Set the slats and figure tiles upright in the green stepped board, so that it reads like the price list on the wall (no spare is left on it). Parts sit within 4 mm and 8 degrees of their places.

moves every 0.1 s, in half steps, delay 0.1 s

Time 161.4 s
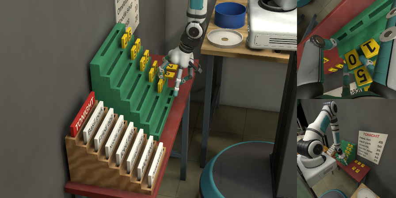C535 R515773672465593508409464522067t500460646i613463629m525534647r474534647l387463629e549613670

R506506500m487498497r514497497
hold
hold
R511500501500500500500t500497500m488499497r513499497
R523500498t500494500m491502497r511502497
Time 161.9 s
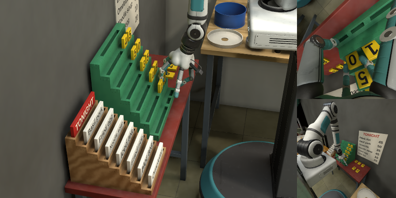C535 R516774672465593508409464523068t500459646i613463629m525535647r474534647l387463629e548614669

R531500496t500491500m493506498r508506497
R537498496t500489500m496508498r505508497
R534492496t500489500m504509500r496510500
R532492503499498499500t500490500m513508501r486508502
R531498526495498488500t500494500m513504501r486505502
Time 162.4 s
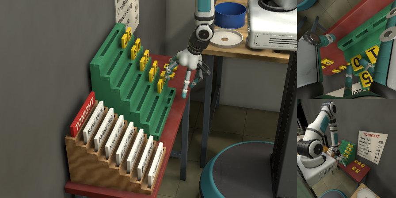C535 R523774670465593508409464522087t500445646i613463629m523545645r477545645l387463629e549614667

R530502554493496480500m509502501
R522504575493498474500
R514506581494500473500
R503508581497500473500
R495508580496502471500
